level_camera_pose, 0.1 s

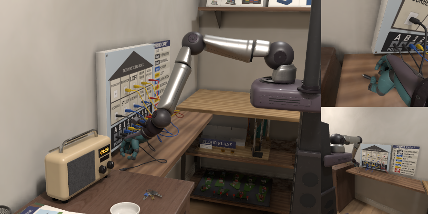R -138 575 1438, -30 92 -26, -65 0 76, 12, tips 17 28 106, 17 66 107, 6 44 74, -10 40 66, -21 39 59. Base. Camera 624, 0 24 97, 100 -1 0
R466644610470592474435500576012t500500500i500500500m500500500r500500500l500500500 B500500500

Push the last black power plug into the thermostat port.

R464649608470592475435499576012m499500500
